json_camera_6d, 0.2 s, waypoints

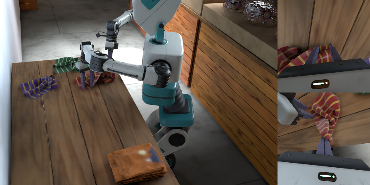R -188 -160 2034, -11 95 30, 9 -29 95, 2. L -315 -43 1975, -6 84 53, -76 31 -57, 46. Base. Camera 1864, 6 -84 -53
{"right": {"position": [-0.188, -0.160, 2.034], "rotation": [-0.990, -0.130, 0.057, 0.093, -0.292, 0.952], "gripper": 0.002}, "left": {"position": [-0.315, -0.043, 1.975], "rotation": [0.649, 0.437, -0.623, -0.759, 0.309, -0.573], "gripper": 0.046}, "base": [0.000, 0.000, 0.000]}

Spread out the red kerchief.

{"right": {"position": [-0.188, -0.160, 2.034], "rotation": [-0.990, -0.130, 0.056, 0.092, -0.292, 0.952], "gripper": 0.002}, "left": {"position": [-0.314, -0.035, 1.982], "rotation": [0.649, 0.438, -0.622, -0.759, 0.310, -0.573], "gripper": 0.046}, "base": [0.000, 0.000, 0.001]}
